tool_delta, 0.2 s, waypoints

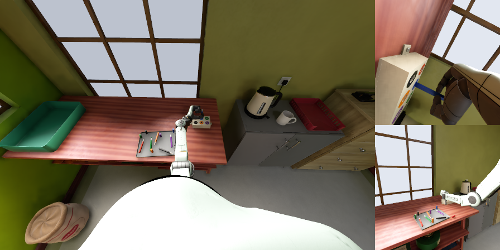R 126 738 711, 93 20 31, -30 -6 95, 1, tips 22 40 128, 25 68 131, 8 53 78, -13 50 69. Camera 1650, 0 79 62, 100 0 0

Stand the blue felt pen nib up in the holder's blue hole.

R509500502500501500499t500503499i500497498m500499501r500499501
